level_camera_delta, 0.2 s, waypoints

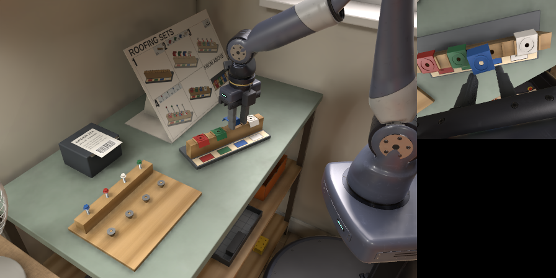R 90 575 824, 0 100 0, 78 0 63, 33. Base. Camera 672, 1 61 79, 100 -1 0

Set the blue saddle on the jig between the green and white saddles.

R510506513500510499495
